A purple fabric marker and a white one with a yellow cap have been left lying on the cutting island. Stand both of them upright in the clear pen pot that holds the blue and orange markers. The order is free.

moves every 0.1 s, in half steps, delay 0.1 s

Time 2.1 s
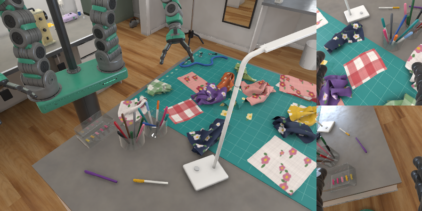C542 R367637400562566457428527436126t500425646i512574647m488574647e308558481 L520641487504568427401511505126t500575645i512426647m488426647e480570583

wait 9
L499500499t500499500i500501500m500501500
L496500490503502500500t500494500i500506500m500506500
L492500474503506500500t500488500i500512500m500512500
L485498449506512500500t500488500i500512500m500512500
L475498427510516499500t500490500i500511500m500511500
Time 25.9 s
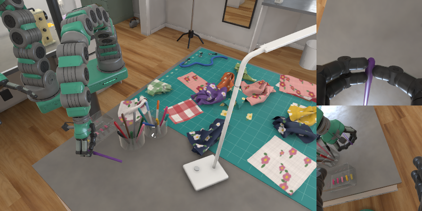C542 R367637400562566457428527436126t500425646i512574647m488574647e308558481 L431678383503596472513527595005t500512629i512491630m488491631e423585460

L540400548484480529500
L541400552484482529500
L544404552485484531500
L547404552486484532500
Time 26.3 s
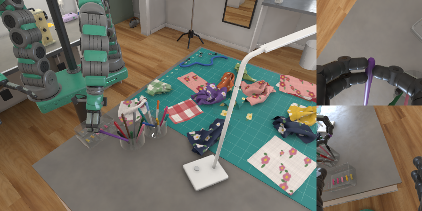C542 R367637400562566457428527436126t500425646i512574647m488574647e307558481 L438657394488590458492541591005t500513629i512491630m488491631e436568479

L549406555486482532500e571456593
L551412557488484534500
L552410558488486534500
L555416561489486535500
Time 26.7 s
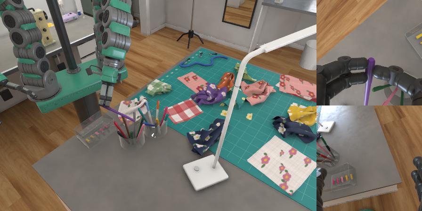C542 R367637400562566457428527436126t500425646i512574647m488574647e307558481 L447637405473580446471547584005t500513629i512491630m488491631e452558500

L558420564490486539500
L559426565492488541500
L563438567490488542500
L564450568490488545500
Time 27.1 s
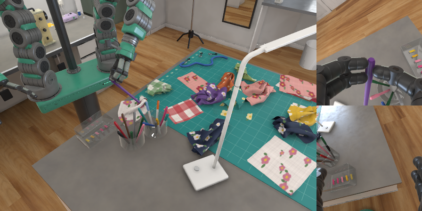C542 R367637400562566457428527436126t500425646i512574647m488574647e307558481 L458619418459565436450543575005t500513629i512491630m488491631e468556521

L566470567493490548500
L569498564493492551500
L565536554493494548500
L554574540495498541500
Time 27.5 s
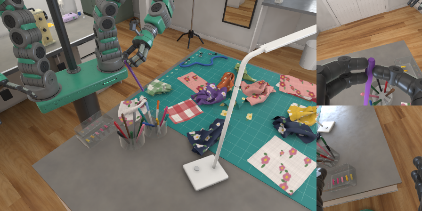C542 R367637400562566457428527436126t500425646i512574647m488574647e307558481 L472612434445541428430525567005t500513629i512491630m488491631e491571543

L542592524498500530500
L528590509499500517500e547570497
L517568501
L511544500501500501500
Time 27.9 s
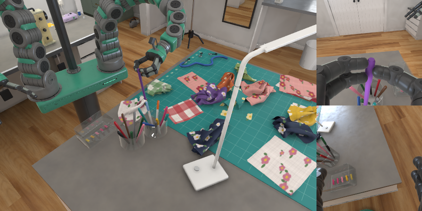C542 R367637400562566457428527436126t500425646i512574647m488574647e307558481 L479628438439528426426513566005t500513629i512491630m488491631e501585544

L506526500t500497499m500503499
Lt500498499i500501499m500502499
hold
hold
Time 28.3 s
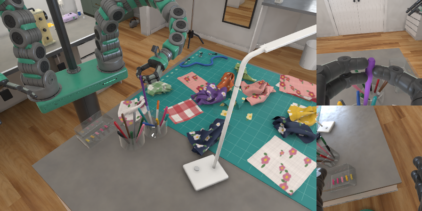C542 R367637400562566457428527436126t500425646i512574647m488574647e308558481 L480634438438528426426512566005t500513630i512491630m488491631e503589543

L499510501501500499500
L496522504
L496542507504502499500
L495558510507504499500
